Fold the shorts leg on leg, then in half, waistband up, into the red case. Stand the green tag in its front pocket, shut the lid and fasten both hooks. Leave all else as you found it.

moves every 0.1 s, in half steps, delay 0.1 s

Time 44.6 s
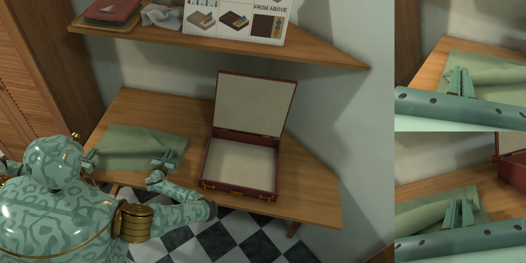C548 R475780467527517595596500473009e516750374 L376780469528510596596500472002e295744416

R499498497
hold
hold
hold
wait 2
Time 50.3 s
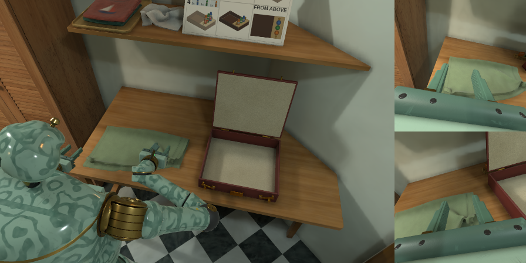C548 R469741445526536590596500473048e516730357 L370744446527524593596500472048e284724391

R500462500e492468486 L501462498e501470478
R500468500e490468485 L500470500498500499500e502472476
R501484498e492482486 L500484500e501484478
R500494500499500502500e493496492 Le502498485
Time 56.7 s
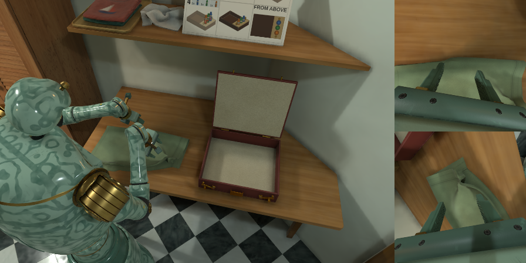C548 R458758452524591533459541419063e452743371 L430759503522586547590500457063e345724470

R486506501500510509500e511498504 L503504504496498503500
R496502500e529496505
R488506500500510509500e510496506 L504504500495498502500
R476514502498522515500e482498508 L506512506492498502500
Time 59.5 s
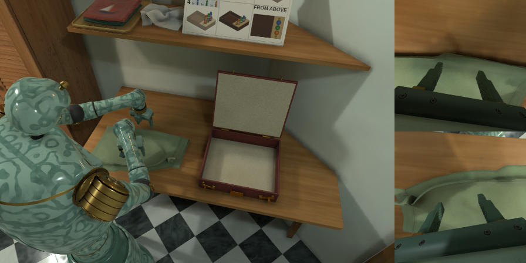C548 R430775455507600506400507498069e452735386 L438775509504599511595499469069e370718471

R471518502495534509500e479496509 L507518504488496505500
R471518502495534509500e493494512 L506518506489496503500
R472516500495534509500e501490514 L506518506489496503500
R479512500496524507500e501492510 L505512503491498504500
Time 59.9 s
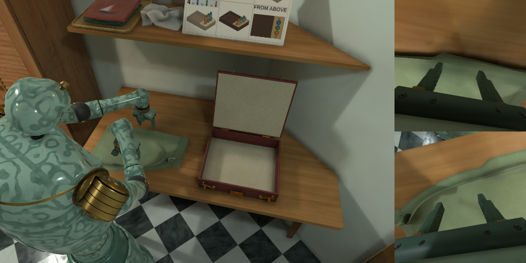C548 R425779456502600501402502520069e449734388 L439779510501600503596499471069e376715470

R490504501498510503500
R498500499
hold
hold
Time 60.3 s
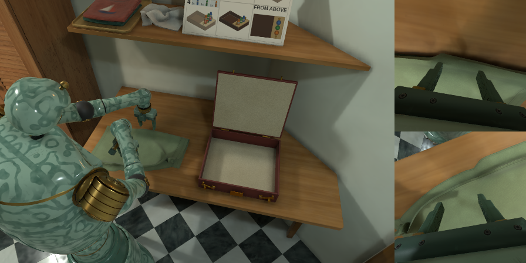C548 R423780456500600500404500528069e449733389 L439780510500600500596500472069e381712469

R501506498 L499506497
R500520496 L498520495
R499528493 L497526494
R499526493 L497526494
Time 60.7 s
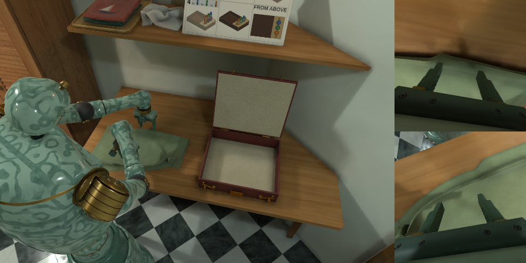C548 R423784455500600500404500528069e450734388 L439784510500600500596500472069e381713469

R499524493 L497524494
R500522496 L497520496
R499522497 L499518497
R499520497 L501516498
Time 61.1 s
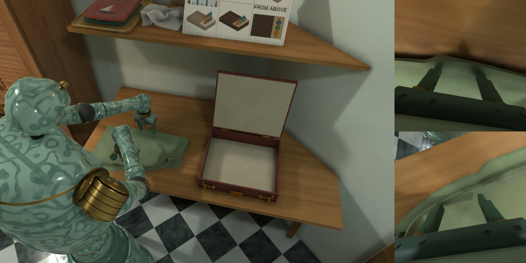C548 R423788454500600500404500528069e450734387 L439788509500600500596500472069e382714468

R499516497 L499514497
R498514499 L498512499
R498514499 L498512499
R500512500 L500510500
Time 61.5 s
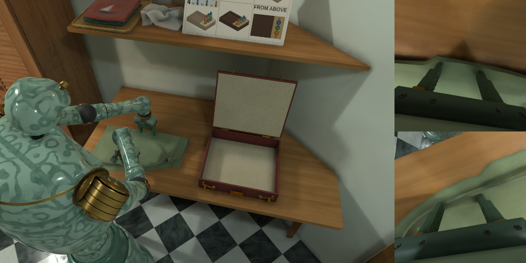C548 R423792454500600500404501528069e450735387 L439791509500600500596500472069e384713466

R501508498 L501508498
hold
hold
hold
R500504500500500500497 L500504500500500500497
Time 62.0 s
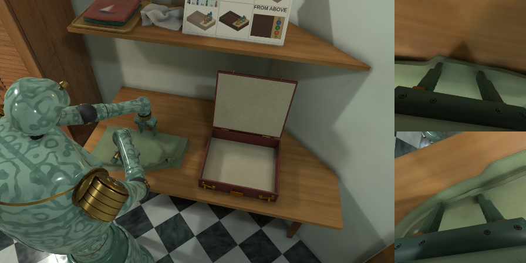C548 R423793454500600500404500528069e450735387 L439792509500600500596500472068e385713466

R500506500500500500490 L500506500500500500490
hold
hold
R501504498500500500494 L498504499500500500494
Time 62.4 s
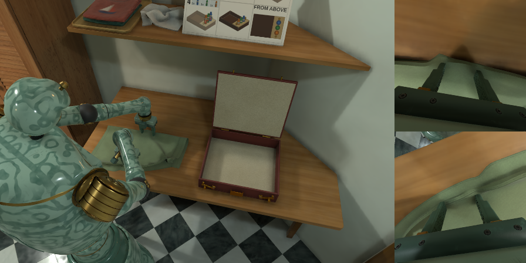C548 R423794454500600500404500528059e450735387 L439792508500600500596500472059e386712466

hold
hold
hold
R501504498498500499493 L498504499500500500494
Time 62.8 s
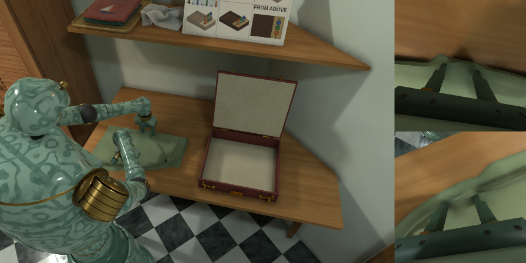C548 R423794454500600501404500528054e450735387 L439792508500600500596500472053e385713466

hold
hold
hold
R501504498499500502494 L498504499498500499494
hold
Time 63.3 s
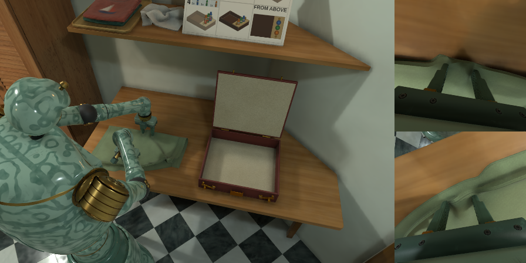C548 R423794454500600500404500528047e450735387 L439792508500600501596500472047e385713466

hold
hold
R500504500500500500494 L498504499500500500493
hold
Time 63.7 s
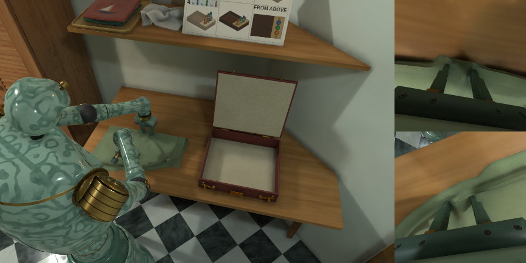C548 R423794454500600500404500528036e450735387 L439792508500600500596500472035e385713466

hold
hold
R501502498500500500493 L498504499500500500494
hold
hold
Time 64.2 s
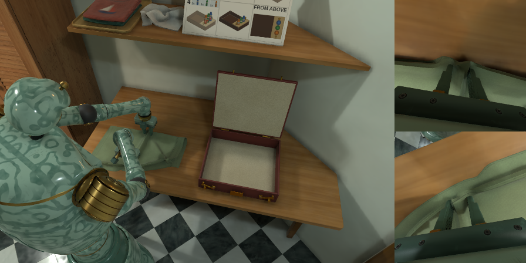C548 R423794454500600500404500528029e450735387 L439792508500600501596500472030e385713466

hold
R500504500498500499494 L498504499500500500493
hold
hold
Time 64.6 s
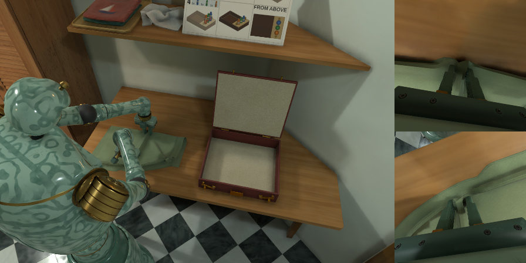C548 R423794454500600500404500528024e450735387 L439792509500600501596500472023e385713466

hold
R501504498500500500494 L498504499497500501493
hold
R501504498 L500504500500500500500
hold
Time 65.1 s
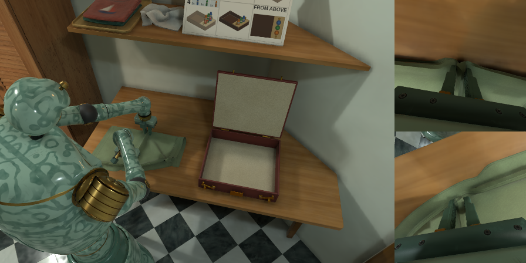C548 R423794454500600500404500528018e450735387 L439792509500600500596500472018e386713466

R501504498500500500491 L498504499500500500491
R501504498500500500491 L498504499500500500491
R501504498498500499495 L498504499500500500495
R501504498498502499495 L498504499500500500495
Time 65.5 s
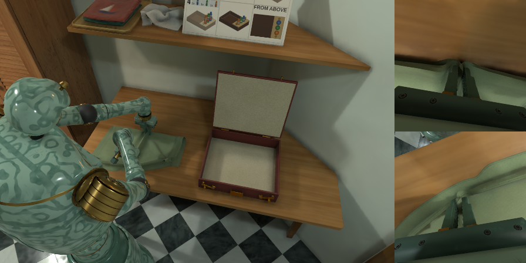C548 R422794454500600501404499528010e450735387 L439792509500600500596500472011e385713466

L498504499500500500495
L498504499500500500495
hold
R504504497498500499490
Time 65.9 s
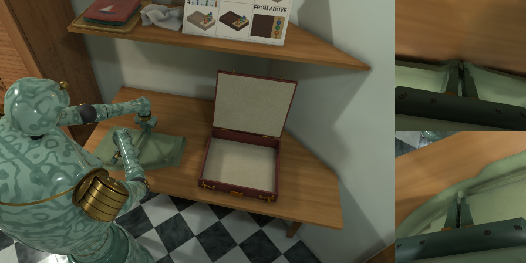C548 R422794454500600501404500529004e450735387 L439792508500600501596500472008e385713466

hold
hold
hold
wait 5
R501494498500500500514
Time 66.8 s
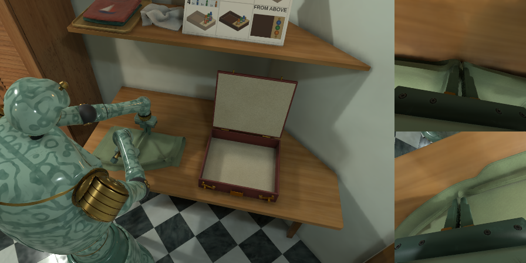C548 R423794454500600500404500529004e450735387 L439792509500600501596500472008e385713466

R502484497500498500529
R500482496503494499500
R498488495504492497516
R497492489504490497500
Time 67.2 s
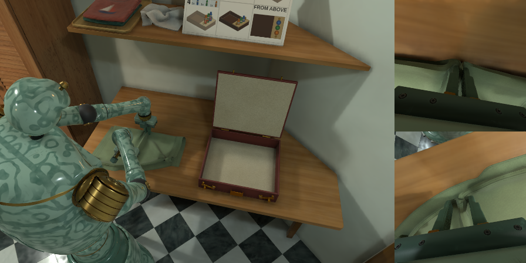C548 R422790453501600502403500525049e451736385 L439792509500600501596500472007e385713466

R497494485505490498515
R495494484505490498500
R494498485505490498500
R497502489505490498500
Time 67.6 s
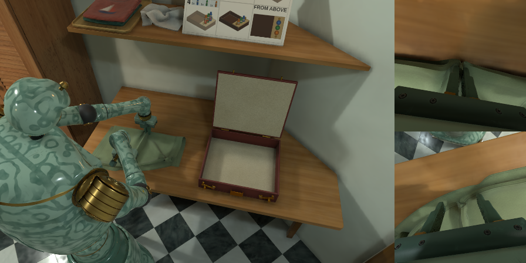C548 R422789450501600506402500518064e452738382 L439791509500600501596500472007e385713466

R499504493504490497500
R500506496503490499500
R499508497503492499500
R498510499503494499500
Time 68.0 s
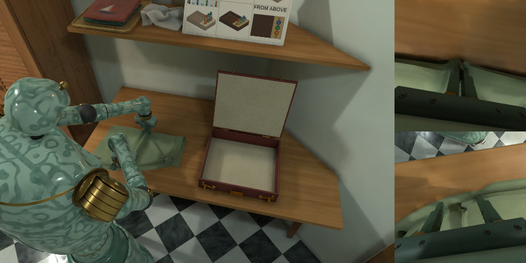C548 R421791448502600510401501510064e454739379 L439791509501600501596500472006e385713466

R500510500
R500510500
R500512500
R500514500
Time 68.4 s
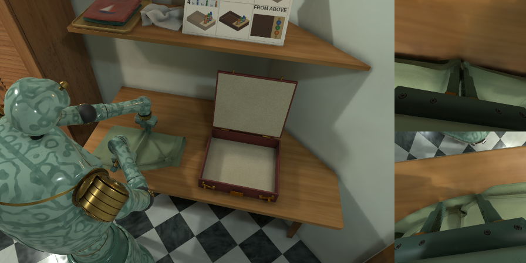C548 R421793448502599510400501509064e455739379 L439791509501600501596500472006e385713466

R502514501
hold
hold
L495512497
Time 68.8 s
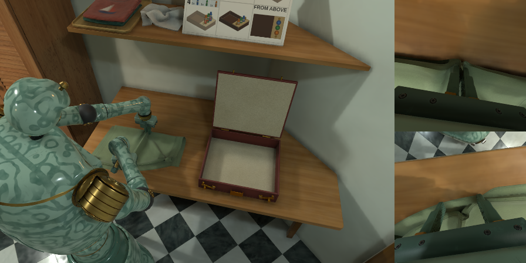C548 R421794448501599511400500509064e455739379 L439791509501600501596500472006e385713466

hold
hold
R502506501499500497495
R501506503499500497490
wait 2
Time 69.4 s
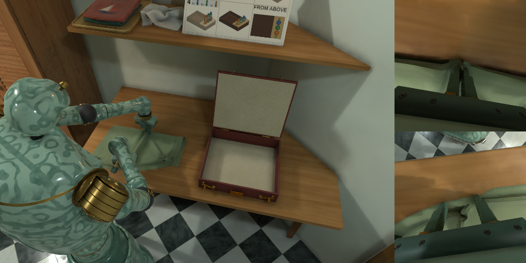C548 R421794448502599511400501509054e455739379 L439791509501600501596499472006e385713466

R502506501498502499493
hold
hold
hold
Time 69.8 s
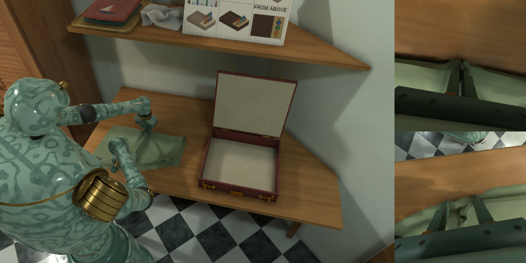C548 R421794448501599510400500509047e454739379 L439791509501600501596499472006e385713466

R503506502499500497494
hold
R504506500
hold
R504506500498500499493
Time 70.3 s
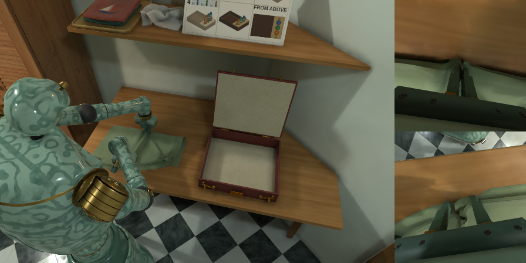C548 R421794448502599511400501509042e454739379 L440791509501600501596499472006e385713466

hold
hold
hold
R504506500499502497494
hold
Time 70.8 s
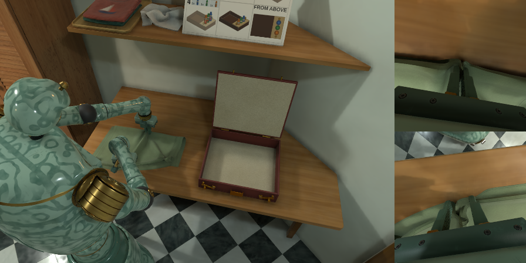C548 R421794448501599510400500509035e454739379 L440791509501600501596499472006e385713466

hold
hold
R503506499498500499493
hold
hold
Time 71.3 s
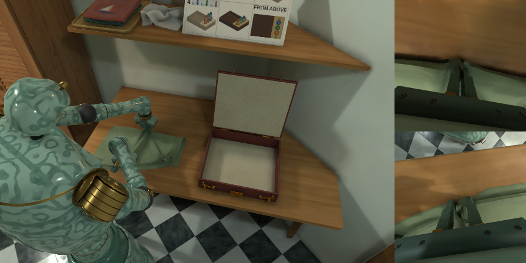C548 R421794449501599510400500509023e454739379 L440791509501600501596499472006e385713466

hold
R503506499499500497494
hold
hold
hold
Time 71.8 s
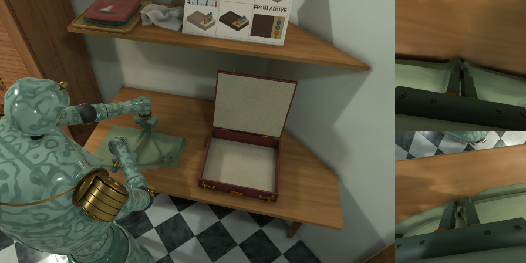C548 R421794449502599511400501509018e454739379 L440791509501600501596499472006e385713466

R503506499498500499491
R503506499498500499491
R503508499498500499495
R503508499498500499495e507498504
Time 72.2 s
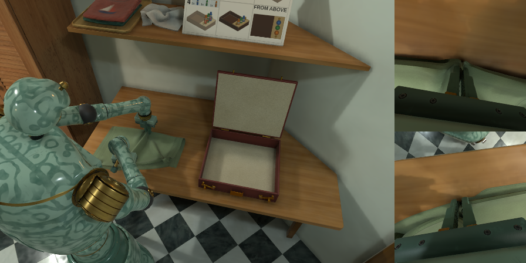C548 R421794449502599511400501509004e454739379 L440791509501600501596499472006e385713466

hold
hold
hold
R503508499498502499490
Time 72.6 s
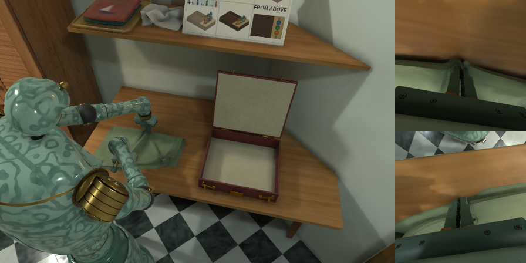C548 R421794449502599511400501509004e455739380 L440791509501600501596499472005e385713466

hold
hold
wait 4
R503502499 L493506496
R503496499 L493502496
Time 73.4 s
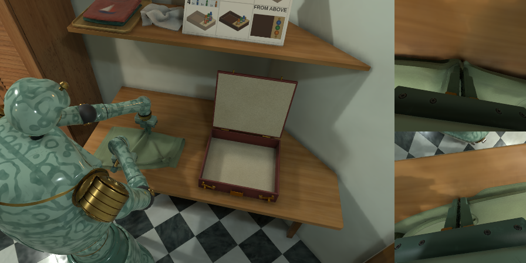C548 R421794449502599511400501510004e455739380 L440791509501600501596499472005e385713466

R500490500 L495496497
R498484499 L497490498
R498480499 L498484499
R499480497 L498480499
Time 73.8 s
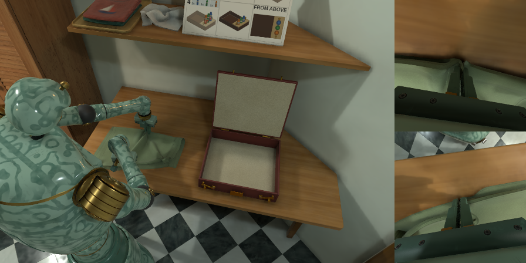C548 R421792449502599510400501510004e455739380 L439790508500600501596500472004e383714467

R499478497 L498478499
R500474500497502501500 L498476499
R500470500 L500472500
R498468499497502501500 L501468498
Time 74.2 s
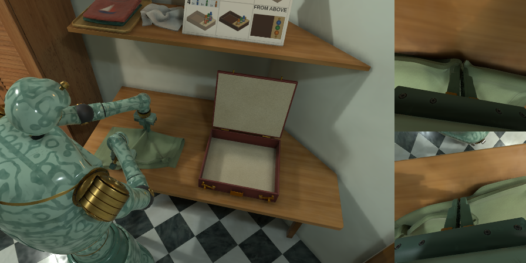C548 R421787449502600509401501510004e454739380 L439785508500600501596500472004e380715468

R499466497497504501500 L499464497
R499464497 L499464497
R500462500497502501500 L499462497
R500460500496502500500 L499458497
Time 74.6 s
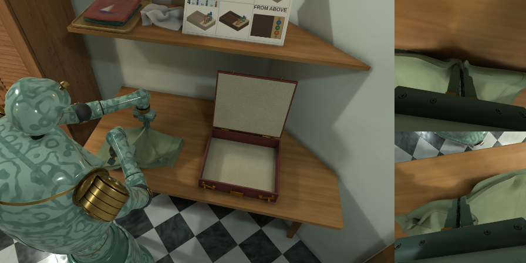C548 R421779449502600508401501512004e452738381 L439777508500600501596500472004e377715470

R500456500497504501500e489494512 L498454499
R500458500497504501500e498490515 L498456499
R500472500e502492513 L501472498
hold
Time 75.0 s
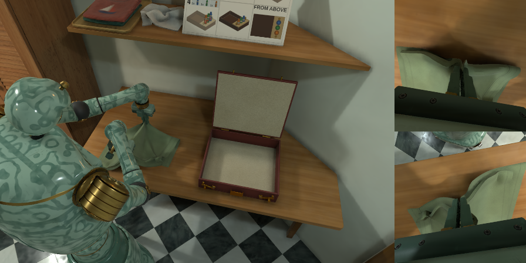C548 R421771449501600506401500515004e451737383 L439769508500600501596500472004e375714472

hold
R498498499 L500498500
hold
hold
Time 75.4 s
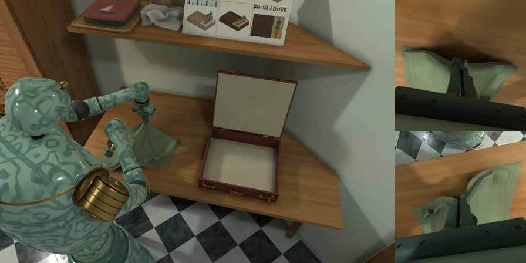C548 R421770449501600505401500515004e451737384 L439768508500600500596500472004e375713472

hold
hold
R499476497e508492509 L498474499
R499452497497502501500e519482522 L498450499
R499444497e533472535 L500444500
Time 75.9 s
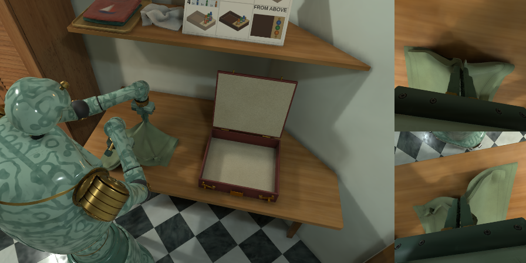C548 R421766449501600505401500515004e451736385 L439764508500600501596500472004e375713472

R499446497e548462541 L501446498
R499448497497500501500e558450544 L499448497
R499450497495502502500e560442545 L499448497
R498452495e554438542 L499452497
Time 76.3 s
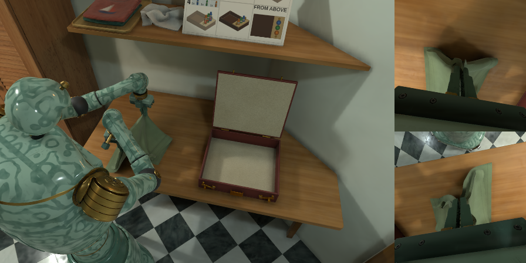C548 R421753449501600503401500516004e464725395 L439751508501600501596500472004e374709475

R498454495e547438538 L499454497
R499456497496502503500e539440533 L497456496
R499460497e533442530 L497460496
R499462497497502501500e529444526 L499462497
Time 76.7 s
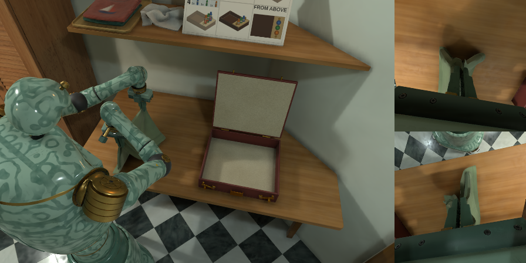C548 R421744448500600502402500517004e473712402 L438742507500600501596500472004e374705477

R500466496497500501500e525446521 L498466495499498502500
R504468493497492501500e526450515 L496468495500492500500
R510470490497486501500e527458509 L491470495500484500500
R519474487500482500500e528470500 L488474493500480500500
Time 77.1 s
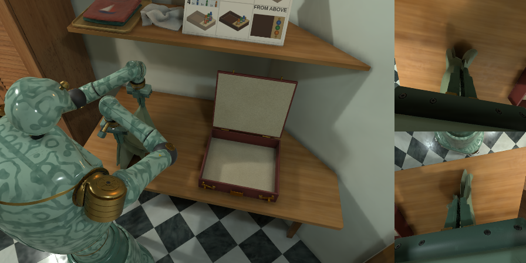C548 R422738447500600500401500514004e477704405 L438736506500600500597500476004e374703479

R524476486500482500500e529482493 L485476494500480500500e475474520
R532476484498482499500e530486487 L482476492500478500500e470468524
R537478484498482499500e534484485 L480476491498478499500e473472519
R537478484500482500500e537478484 L483478490498480499500
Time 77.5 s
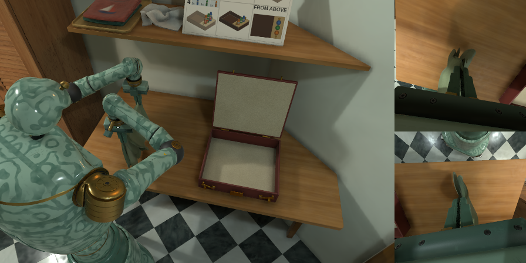C548 R429733444500600500400500498004e485698403 L434730505500600501600500494004e367696484

R538478485500482500500e538472485 L488478489499480502500
R539478488498480499500 L491478488499478502500
R537478491498478499500 L492478489500476500500
R540478495498476499500 L491478488500476500490
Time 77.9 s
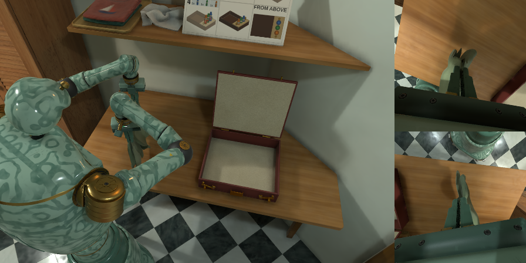C548 R437729442500600500401500485004e491694401 L432727503500600500600500508004e365693486

R541480493500476500500e531476481 L493478487500478500500
R544480495501478498500 L494478485500476500500
R544478495501478498500 L495478484500476500500
R543478497498476499500e528476479 L494478485500478500500
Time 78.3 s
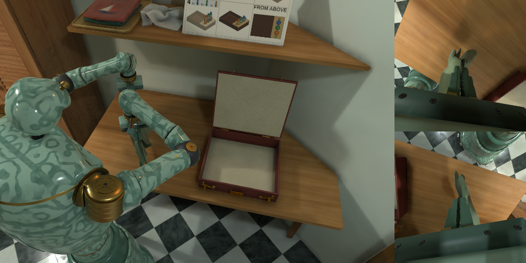C548 R447724441500600500406500466004e499690395 L431722499500600500596500527004e362687488

R543478497498476499500e528476479 L494478485500478500500
R542478499500478500500e526476478 L495478484500476500500
R543478501500478500500e523476479 L498478483500476500500
R544476504501476498500e520478481 L498476483500476500500
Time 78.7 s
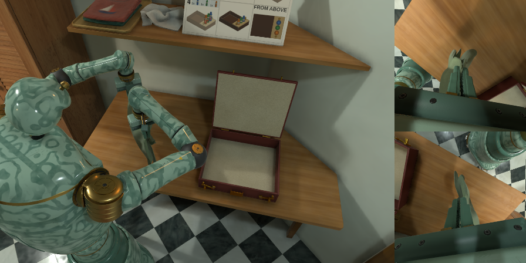C548 R455720441500600500412500452004e504686392 L430718496500600500591499541004e360684489

R544476504501476498500e517480482 L499474481500478500500
R544476507498478499500e516478484 L501476482499478502500
R543478508498478499500e511482488 L502476480499476502500
R542480510501478498500e511484488 L504480481500476500500
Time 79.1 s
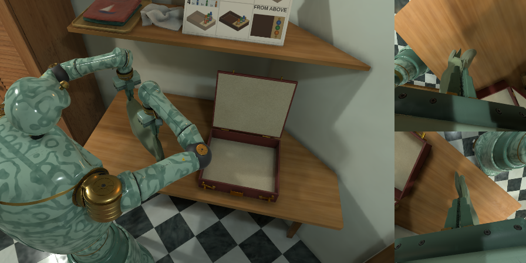C548 R465715442500600499422499438004e507681388 L430713492500600500583500556004e360678490

R540482511501478498500e511482488 L503484483502478501500
R536486509500480500500e508488491 L503486483502480501500
R535488508500482500500e507492492 L503488483500482500500
R535488508501482498500e507492492 L505488482500482500500
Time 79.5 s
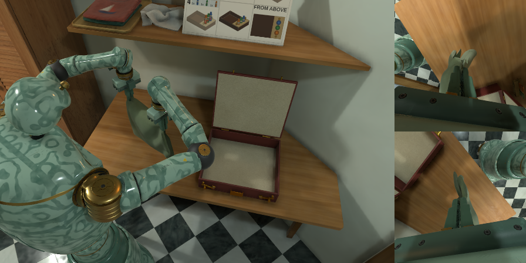C548 R473712445499600500433499426004e509678386 L431710489500600500572500569004e361674490

R534488510501484498500e506486494 L506490485500484500500
R533488511501484498500 L506488485500484500500
R531490510500484500500 L507490483500484500500
R529492510500484500500 L509492484500484500500
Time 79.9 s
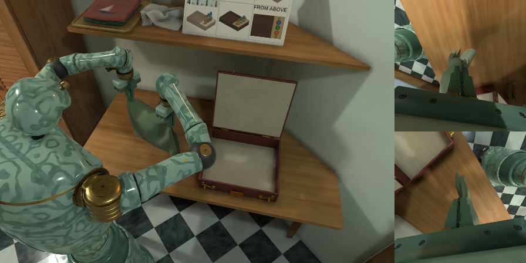C548 R481710447500600500443500418004e510676384 L433708485500600500563500578004e362671490

R528494511501484498500e501490498 L509494484500484500500
R525494512501484498500 L509494484502484501500
R524494511501484498500 L508496486502484501500
R515498506 L505498491500490500500
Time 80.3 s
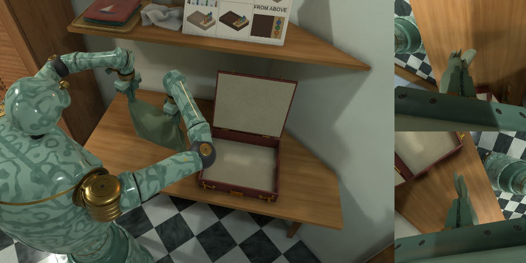C548 R487709450499600500453500412004e510675384 L435707482500600501553499585004e364668489

L502498497
hold
hold
hold
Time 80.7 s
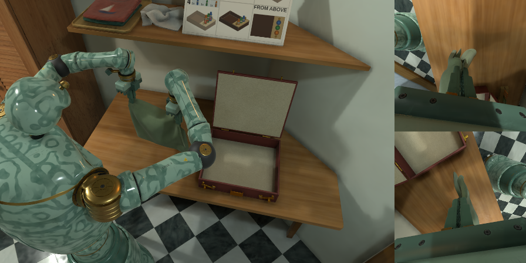C548 R488709450500600500455500411004e510676385 L435707481501600500551500586004e364667489

hold
hold
hold
R499498497500498500500
